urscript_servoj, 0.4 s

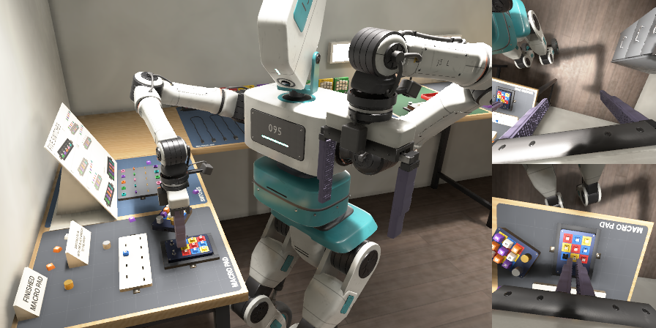R joints 109 24 -110 105 -76 74 -80, 417 -74 840, 0 0 -100, 41 91 0, 10. L joints 3 135 16 95 137 -101 14, 344 398 1126, 0 0 -100, 0 100 0, 128. Torso joints 267. Base. Camera 857 723 1492, -58 -69 -43, -76 65 -1
servoj([1.8940, 0.4206, -1.9268, 1.8331, -1.3326, 1.2886, -1.3925]) # right
rq_move(236) # right
servoj([0.0538, 2.3506, 0.2725, 1.6503, 2.3920, -1.7586, 0.2519]) # left
rq_move(0) # left
set_torso([0.267])
set_base([0.000, 0.000, 0.0000])

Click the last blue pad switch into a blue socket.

servoj([1.9086, 0.4572, -1.9299, 1.6866, -1.2849, 1.3402, -1.5761]) # right
servoj([0.0511, 2.3531, 0.2744, 1.6467, 2.3935, -1.7598, 0.2511]) # left
set_base([0.000, 0.000, -0.0001])
